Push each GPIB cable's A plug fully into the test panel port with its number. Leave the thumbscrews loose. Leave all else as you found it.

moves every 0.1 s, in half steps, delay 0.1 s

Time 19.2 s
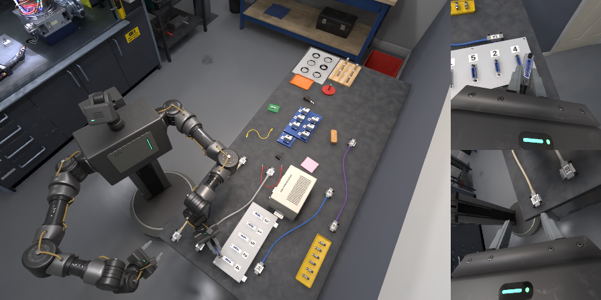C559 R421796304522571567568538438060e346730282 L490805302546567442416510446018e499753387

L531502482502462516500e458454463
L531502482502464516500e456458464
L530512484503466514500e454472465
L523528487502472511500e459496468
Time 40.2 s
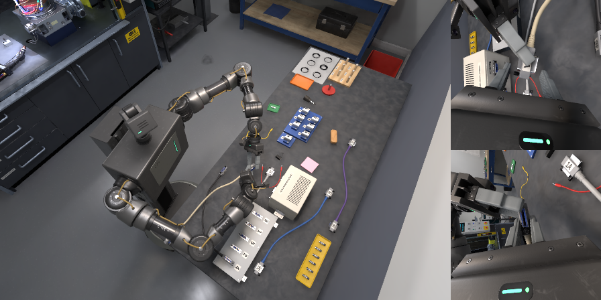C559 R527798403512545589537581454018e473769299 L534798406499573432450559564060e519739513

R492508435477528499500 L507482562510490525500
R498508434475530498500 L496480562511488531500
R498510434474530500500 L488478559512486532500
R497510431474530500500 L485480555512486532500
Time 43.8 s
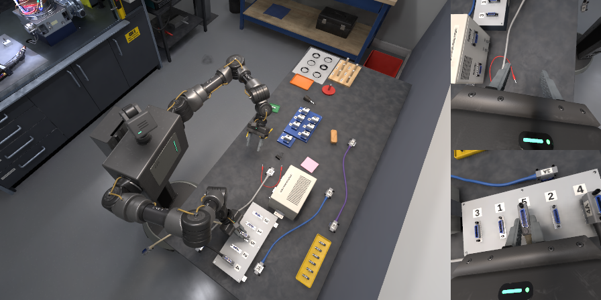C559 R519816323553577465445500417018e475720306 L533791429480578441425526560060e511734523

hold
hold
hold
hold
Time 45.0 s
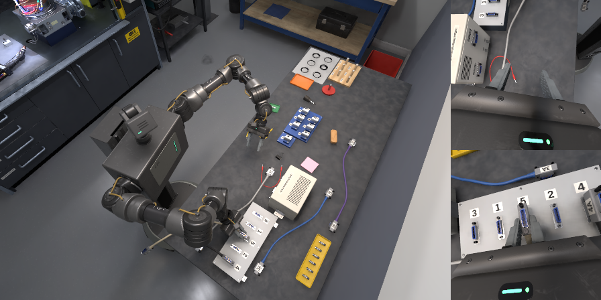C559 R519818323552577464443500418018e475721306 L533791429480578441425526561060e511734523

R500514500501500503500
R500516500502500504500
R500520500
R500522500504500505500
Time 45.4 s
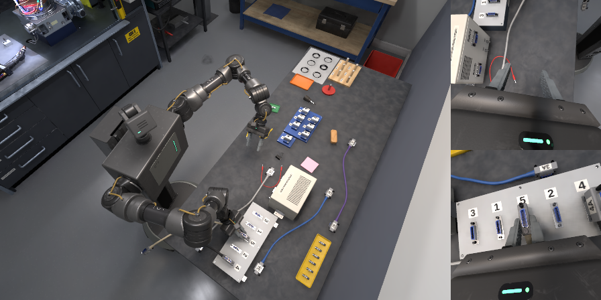C559 R519819323552578464443500418018e476722306 L533790430480578441425526560060e511734523

R500524500506500506500
R500520500506500506500
R500520500
R500520500502500504500
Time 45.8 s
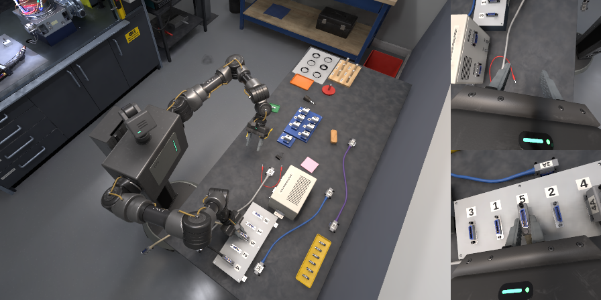C559 R519820323551579465443500418018e475723305 L533790430480578441425526560060e511734523

R500520500500500500500
hold
hold
hold
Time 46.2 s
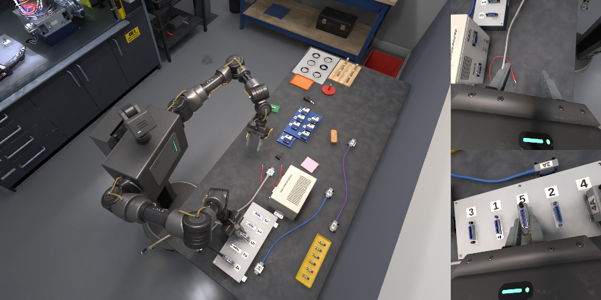C559 R519820323551578465443500418018e476723305 L533790430480578441425526560060e511734523

R500514500
R500508500
R500502500500500500500
R500498500
R500496500
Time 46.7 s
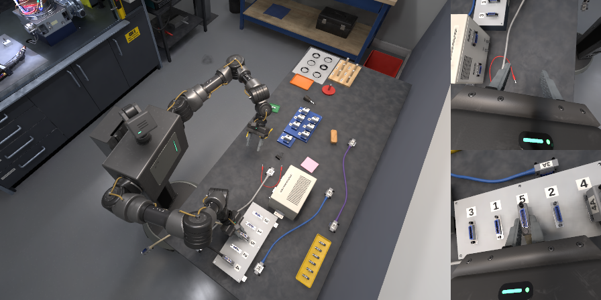C559 R519820323551578465443500418018e476723306 L533791429480578441425526560060e511735523

hold
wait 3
R500494500
hold
hold
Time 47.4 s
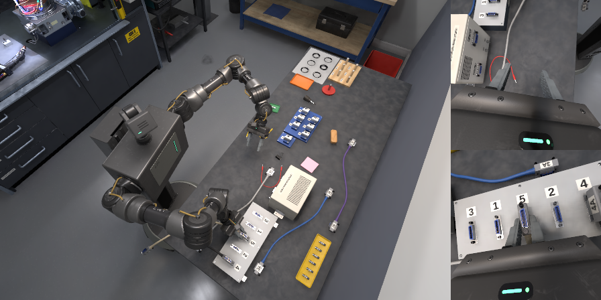C559 R519820323551579465443500418018e476723305 L533791429480578441425526561060e511734523

R500492500499500497526
hold
hold
R497496501
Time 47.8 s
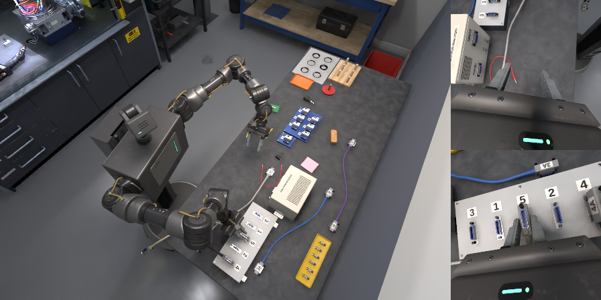C559 R519819323551578465443500418029e475723305 L533791429480578441425526561060e511734523

hold
hold
hold
hold
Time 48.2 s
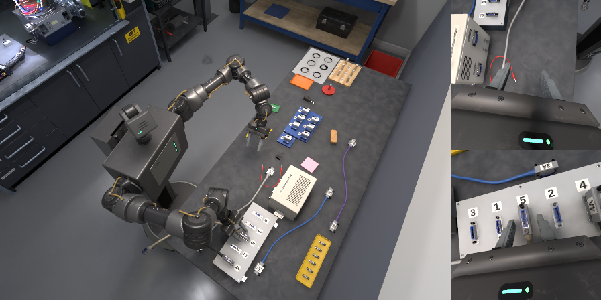C559 R519820323552578465443500418044e475722305 L533791429480578441425526560060e511734523

hold
hold
hold
R500504500
hold
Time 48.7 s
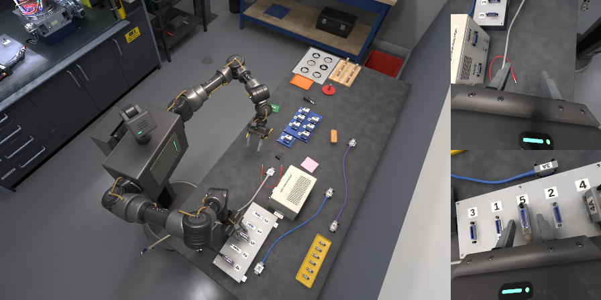C559 R519820323551578465443500418044e475722305 L533791429480578441425526560060e511734523

hold
hold
R493476503 L516512498502498504504
R490452508 L535524494503498507500
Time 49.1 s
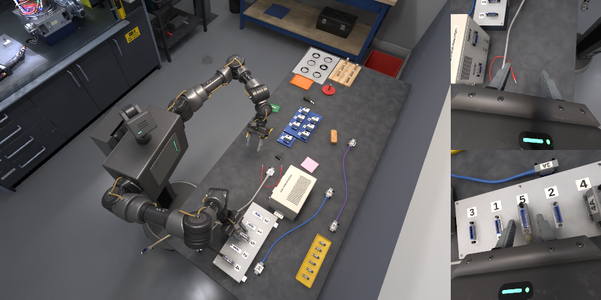C559 R519820323551578465443500418044e476723305 L533791429480578441425526560060e511734523

R488432518497494498500e486434525 L554538490504496512500
R489430531492488497500e485418548 L566546486505496515500
R497448541489478495500e493438558 L575552487506496516500
R504472548487472491500 L579554485506496516500
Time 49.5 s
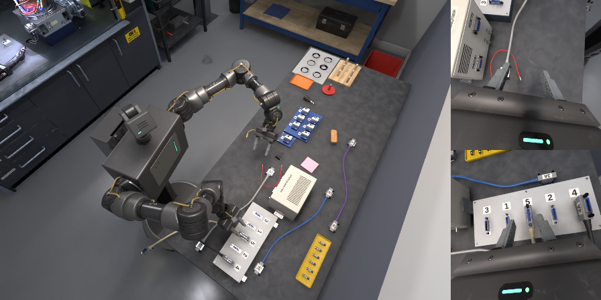C559 R516806328555576465448498415044e473711310 L545799427473578443421517559064e518735514

R509486549485468490500 L580556483508494517500
R511488548485466490500 L576558483508494517500
R510486550483466489500 L560562482506496513500
R508486550483466489500 L541568481504496508500
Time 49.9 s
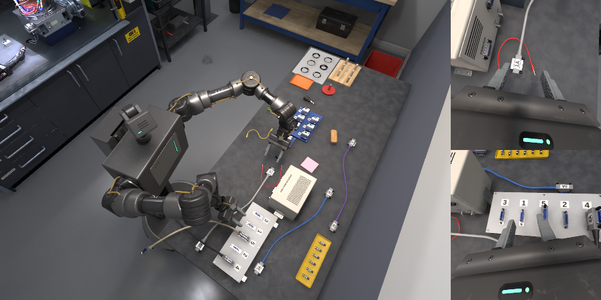C559 R518803338567568472469491405044e474707320 L561811424465577446418503557064e529737495

R507486552483466489500 L518560483502498504500
R508484553483466489500 L502546487502498501500
R508486553485468490500 L496524492
R508486553485468490500e502498533
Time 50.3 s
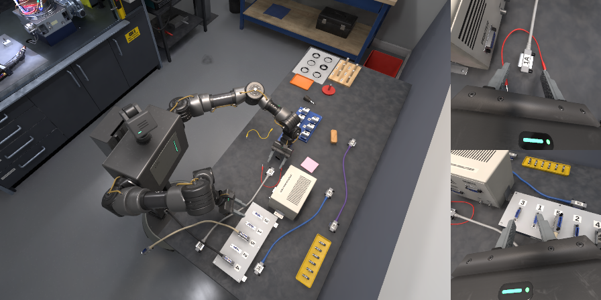C559 R520800349578560481491481402044e476707329 L564822421464576447417500556064e533744483

R507486552483466489500
R507486552483466489500
R507486552485466490500
R507486552485468490500e506516487
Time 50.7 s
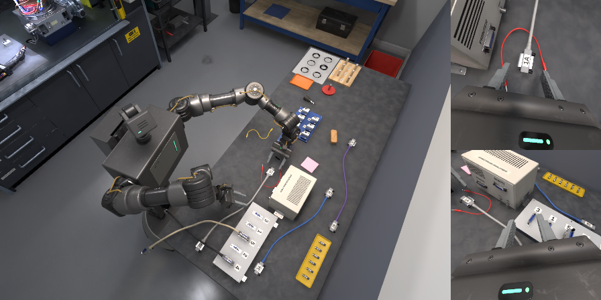C559 R522797360585553494513469406044e477707334 L564822421464577447417500556064e533745484

R507488552485466490500e505520474
R507490552485466490500 L500500500
R505488554485466490500
R504486553485466490500
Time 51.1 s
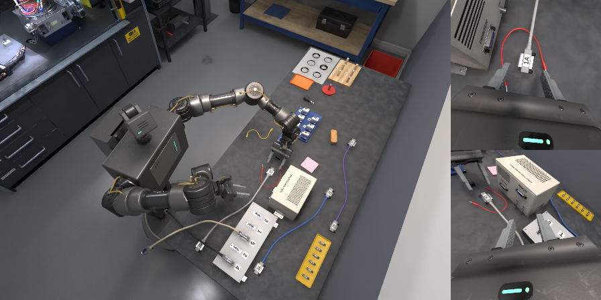C559 R523795371588547509532457415044e478710330 L564822421464577447417500556064e533745484

R503488554485466490500
R503488554486466488500
R501488553485466490500
R503486554485464490500
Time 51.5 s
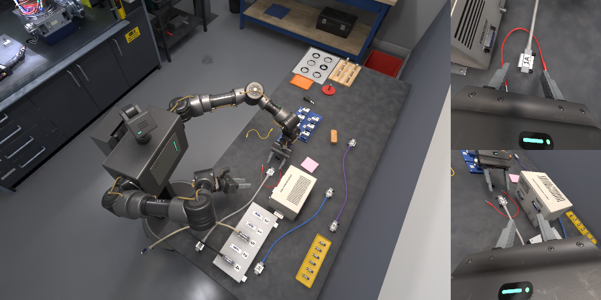C559 R524793382587543525546446430044e478716319 L564822420464577447417500556064e533745484

R503486554485464490500e493530448
R501486553486466488500
R500486555486466488500
R499488552487468491500
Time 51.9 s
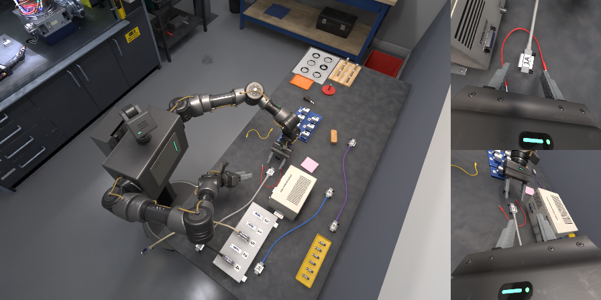C559 R525790393582540540556435449044e477722309 L564822420464577447417500556064e533745484

R500490540488472492500
R500492529492480495500
R500496514
R498498506500496500500
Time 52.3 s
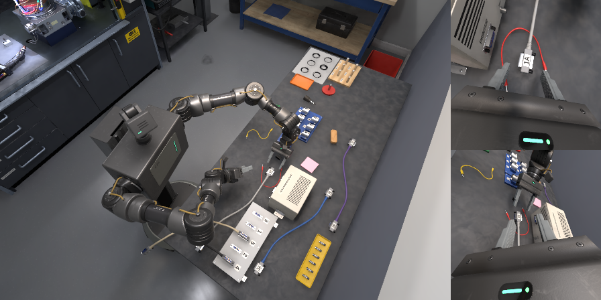C559 R526788400577540550560428465044e477723308 L564822420464577447417500556064e533745484

hold
hold
L494510491
L489524483
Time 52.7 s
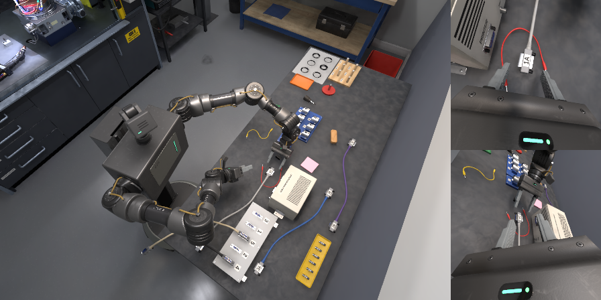C559 R525788401576540551561429465044e477723308 L564822420464577447417500556064e533745484

L485532478
L487530477
L487528480
L489522483
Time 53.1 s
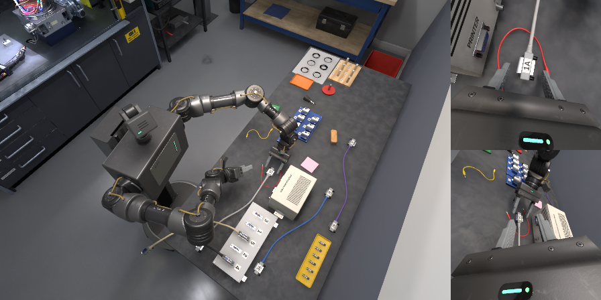C559 R525788401576540551561429465044e477723308 L561829416464577447417500556064e533749483

L492514490
hold
hold
L500498500500500500460
L500498500500500500460
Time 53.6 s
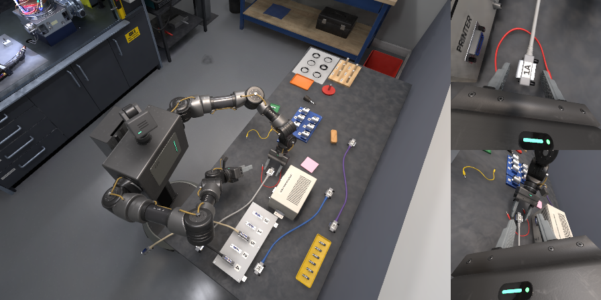C559 R525788401576540551561429465044e477723308 L560831414464577447417500556064e533751482

L500500500500500500460
hold
L500500500500500500460
L500500500500500500464
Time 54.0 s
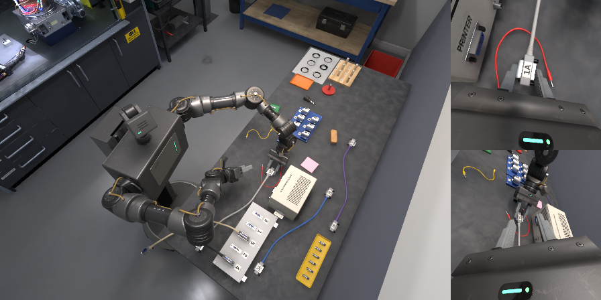C559 R525788401576540551561429465044e477723308 L560831414464577447417500556035e533751482

hold
hold
L498478499
L497454501
L496426499501500503500
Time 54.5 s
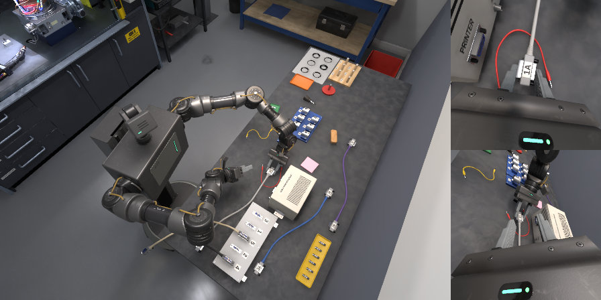C559 R526788401576540551561429465044e477723308 L560828414464577447417500556035e533750483

L489414498506498506500
L482418495510492514500
L471436493517488521500
L467456493520488525500
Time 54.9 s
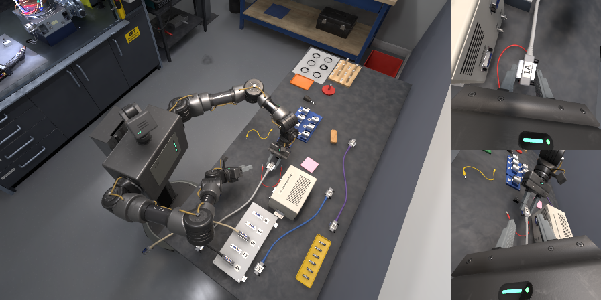C559 R525788401576540551561429465044e477723308 L557812414461577449415492552035e532741485

L464466493520488528500
L463470490520488528500
L463470490521486526500
L463470490520486525500e500472478
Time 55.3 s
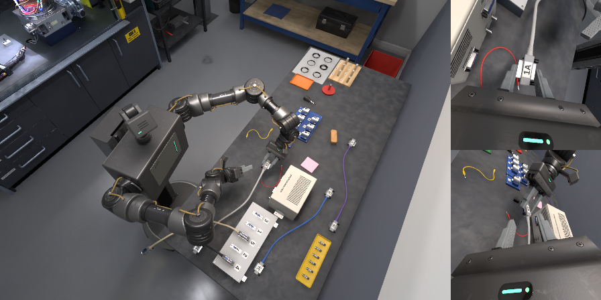C559 R526788401576540551561429465044e477723308 L550805412452576457414469541035e533736480

L464468493519486526500e498468477
L464468493520486528500e499470476
L465468491521486526500e500476478
L467470493520488525500e499476480
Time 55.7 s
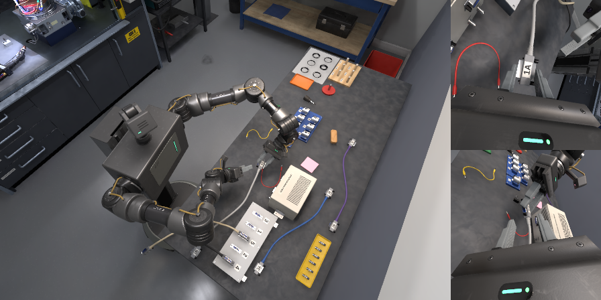C559 R525788401576540551561429465044e477723308 L543799411442572463419448526035e533730476

L467472493518490524500e499480483
L474476492514490519500e498482489
L482484495510492514500e498488492
L491490499
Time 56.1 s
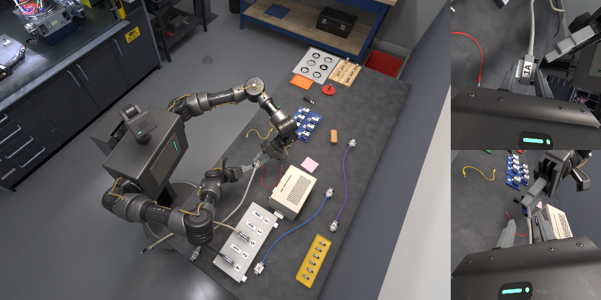C559 R525788401576540551561429465044e477723308 L537794409435568467425435513035e533726472

hold
hold
L498500499
L498500499499500502500
hold
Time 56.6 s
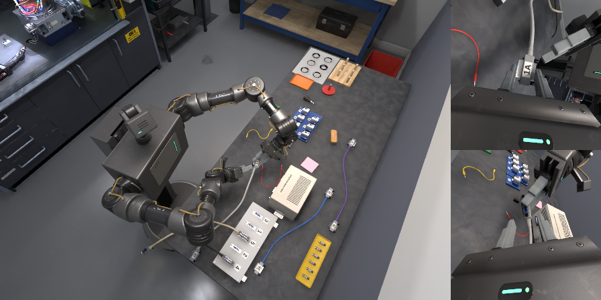C559 R525788401576540551561429465044e477723308 L536793409434567467427433511035e533725472

hold
R515506510
R530512520
R542518527498498499500
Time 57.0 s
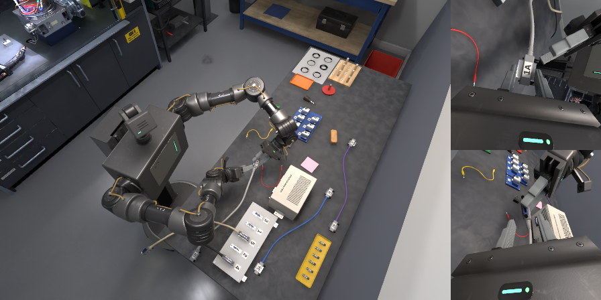C559 R527789402576540551561429465044e477724309 L536793409433567467427433511035e533725472

R543520528
R538520525e512516529
R527514520
R516506513
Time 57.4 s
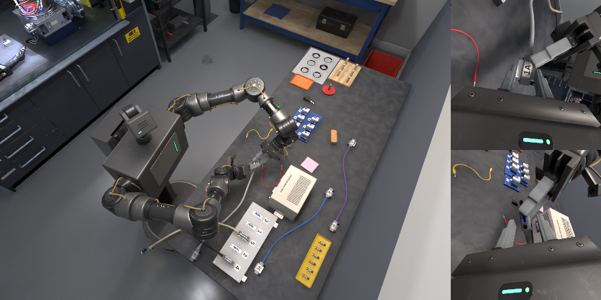C559 R536793407576540551561428466044e480729315 L536793409433567467427433511035e533725472

hold
hold
R498500499500500500460
R500500500500500500460
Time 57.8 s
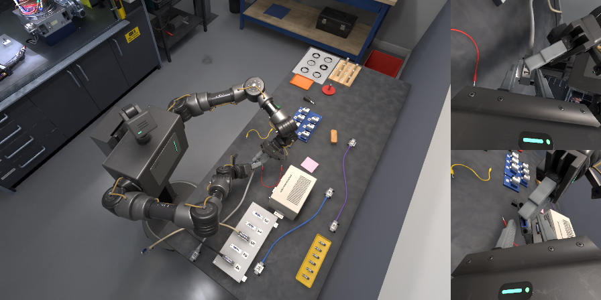C559 R537794408576540551561428466044e481729317 L536793409433567467427433511035e533725472

R500500500500500500460
hold
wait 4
L500500500500500500525
hold
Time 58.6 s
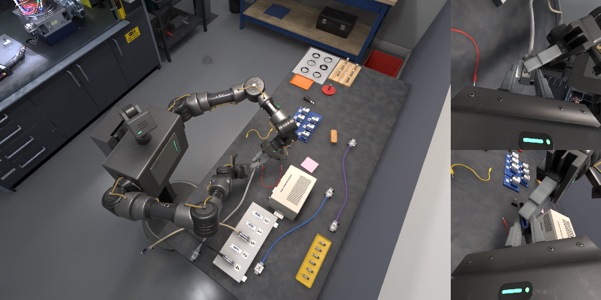C559 R537794408576540551561428466018e481729317 L536793409433567467427433511035e533725472

hold
hold
hold
hold
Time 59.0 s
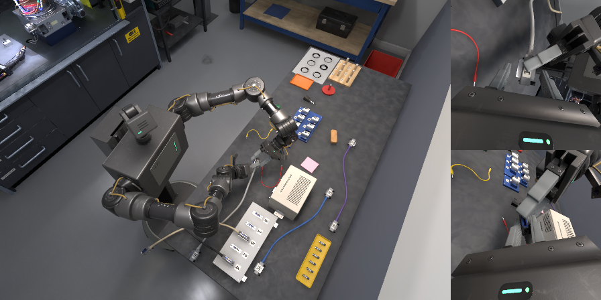C559 R537794408576540551561428466018e481730317 L536793409433567467427433511060e533725472

R496502488502502501500 L501498510
R490506467502504501500 L507494529
R489508452505510503500 L514490545496502495500
R491506451510520507500 L514486552490506489500
R496506455513530509500 L511486553486510481500
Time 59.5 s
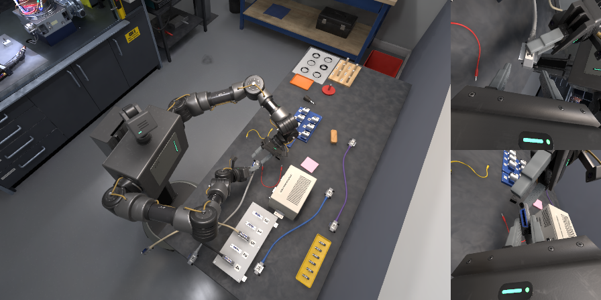C559 R536795403577540549560429462018e480731312 L538792414434567466426434512060e532723474

R499506454515534510500 L510486547484512477500
R496506455515534510500 L507488540482514476500
R497508450515534510500 L508486536480514475500
R497508450515534510500e502512504 L507486533480514475500
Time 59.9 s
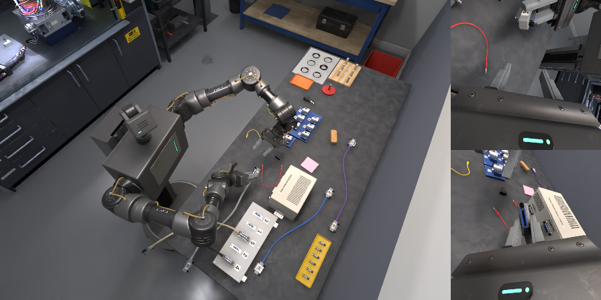C559 R535796393584540536554439442018e479733309 L540789424441572463419447525060e528719486

R498508451517534511500 L506488535481512478500
R496508455517534511500 L505490529483510482500
R497508453515534510500 L505492522488508485500
R498508451515534510500e512512532 L501494513492506490500
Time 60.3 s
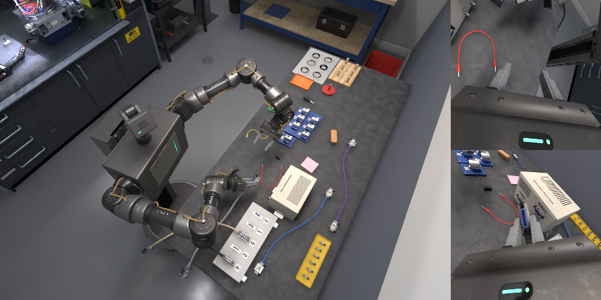C559 R534798383588543521542450424018e480737308 L542787431450575458415465539060e523718497

R498508448515536510500e513486549
R497508450514536512500e511468553
R497508453514536512500e508458550
R496508452515536510500e504454545
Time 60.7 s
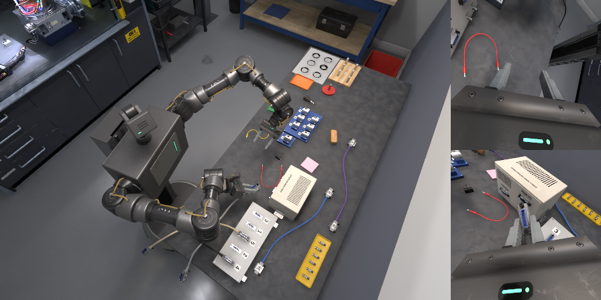C559 R534799373588548505526462411018e481736315 L542786433452576456414470542060e522718500

R494508451515536510500e501454539
R494508451515536510500e497456529
R494508451515534510500e495456523
R492508454516534513500e493460514
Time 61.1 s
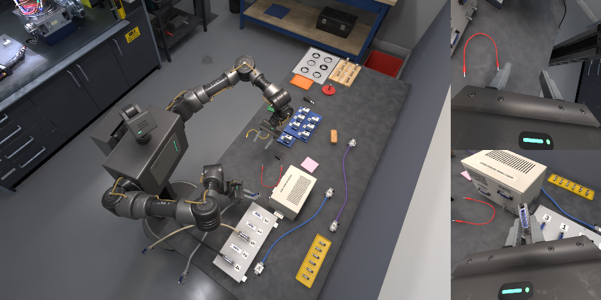C559 R533801363584554490505474403018e482728322 L542786433452576456415470542060e522718500

R492508454516534513500e492464509
R490510453517534511500e491466506 L500500500
R490508453517534511500e491468503
R492508454517534511500e490468501
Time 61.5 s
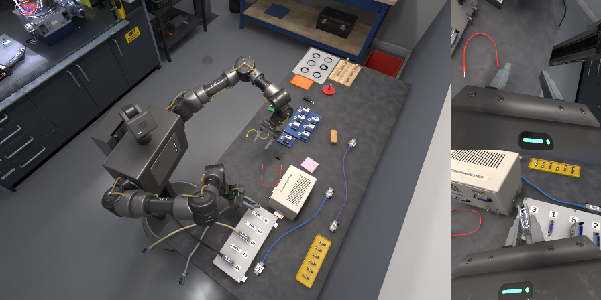C559 R531803354575562478483485403018e480720324 L542786433452576456415470542060e522718500

R490508453517534511500e489470498
R489508455517534511500e489472495
R491508456517534511500e488474492
R491518458515530510500e492486490
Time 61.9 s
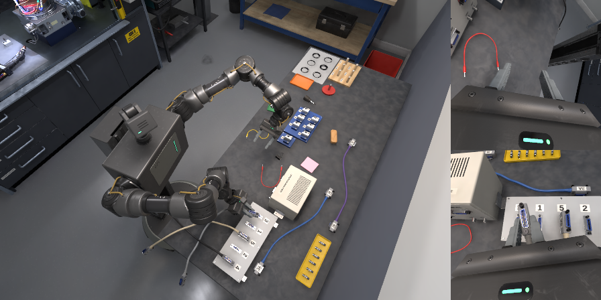C559 R529805344564570469461495408018e478714323 L542786433452576456415470542060e522718500

R492536468511524509500
R494548480507518507500
R497550491
R499536497
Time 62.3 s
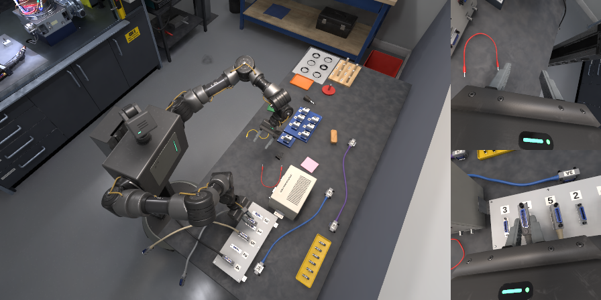C559 R528812337554576464445500417018e478716322 L542786433452576456414470542060e522718500

R497518501
hold
hold
hold
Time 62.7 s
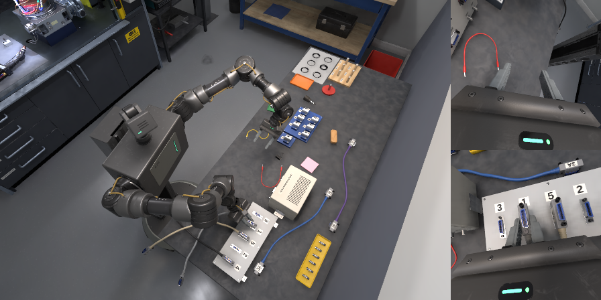C559 R528817337553577464444500417018e479720322 L542786433452576456414470542060e522718500

hold
R501502498502502501500
R502506497
R502508497
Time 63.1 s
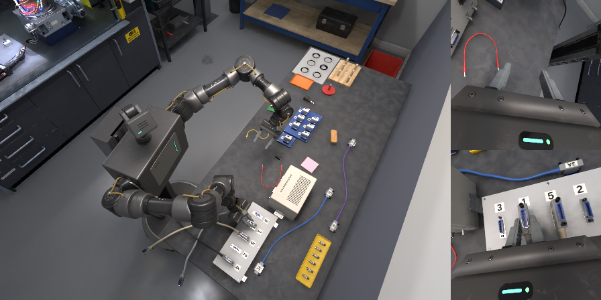C559 R528817337553577464444500417018e479720321 L542786433452576456414470542060e522718500

R499508497500502500500
R498506499
R499508502
R500510500502500501500
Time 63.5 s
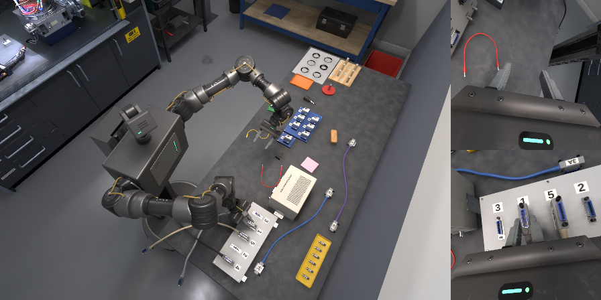C559 R528818337553577464443500418018e480721321 L542786433452576456414470542060e522718500

R500514500503500502500
R500516500504500505500
R500520500
R500522500503502507500
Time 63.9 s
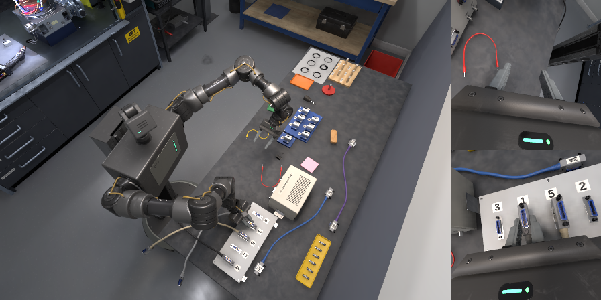C559 R528819337553577465444501417018e480722320 L542786433452576456414470542060e522718500

R500524500504502508500
R500522500
R501520498506500506500
R501520498502500504500
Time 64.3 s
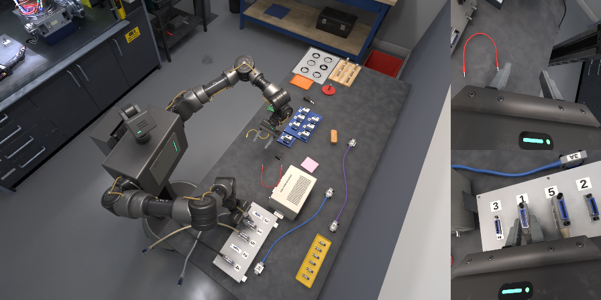C559 R528820337551579465443500418018e480723320 L542786433452576456414470542060e522718500

R501520498500500500500
hold
hold
R501514498
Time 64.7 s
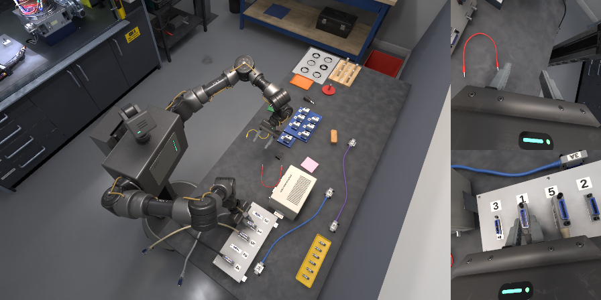C559 R528821337551578465443501418018e480723320 L542786433452576456414470542060e522718500

R501508498500500500500
R501502498
R501496498
R501496498498500499500
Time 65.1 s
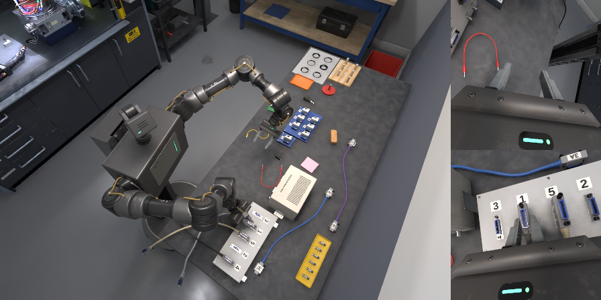C559 R528821337551578465443501418018e480723320 L542786433452576456414470542060e522718500

hold
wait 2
R501496498498500499526
hold
hold
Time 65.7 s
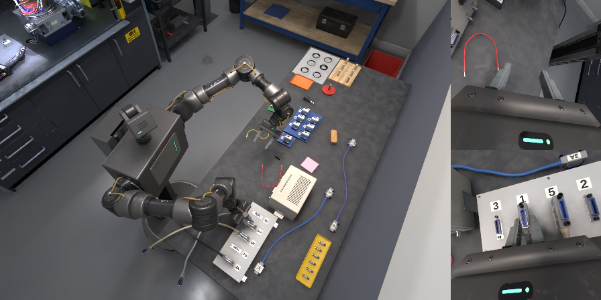C559 R528820337551578465443500418018e480723320 L542786433452576456414470542060e522718500

hold
hold
hold
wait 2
R492476504 L497480486498494499484
